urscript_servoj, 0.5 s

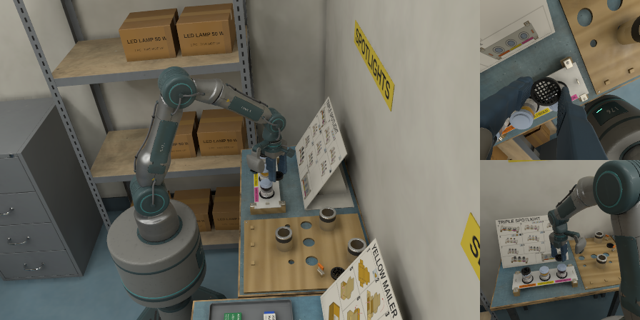R joints -17 19 111 -3 53 -114, 481 123 127, -6 -6 -100, -73 -68 8, 47. Torso joints 101. Base. Camera 389 -1159 1183, -2 80 -60, 99 -5 -10
servoj([-0.2884, 0.3363, 1.9424, -0.0515, 0.9315, -1.9977])
rq_move(121)
set_torso([0.101])
set_base([0.000, 0.000, 0.0000])

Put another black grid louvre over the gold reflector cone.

servoj([-0.4852, 0.3457, 1.9490, -0.0211, 0.9210, -1.8200])
rq_move(131)
set_base([0.000, 0.000, -0.0001])
